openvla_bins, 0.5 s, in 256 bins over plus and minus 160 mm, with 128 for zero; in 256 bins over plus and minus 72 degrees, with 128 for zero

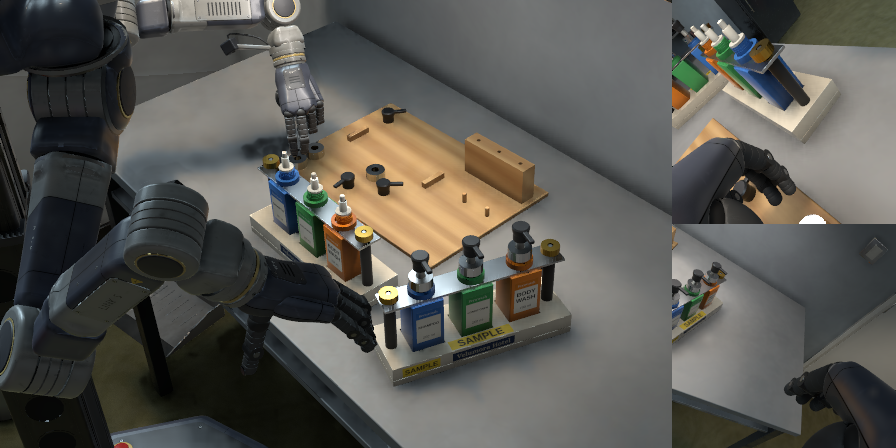R -34 125 1084, 7 77 63, 92 -29 26, 96, tips 15 -12 123, 21 106 124, 4 106 125, -13 107 122, -28 104 102. L -75 -154 1939, 7 78 62, -24 -59 77, 43, tips 15 -18 124, 24 -76 126, 6 -75 125, -10 -40 66, -21 -39 60. Base. Camera 1160, -7 -77 -63

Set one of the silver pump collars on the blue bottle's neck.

128 128 128 128 128 128 255 128 128 128 128 128 128 128 128 128 128 128 128 128 128 128 129 136 138 128 127 128 112 128 128 128 128 128 128 128 128 128 128 128 128 128 128 128 128 128 128
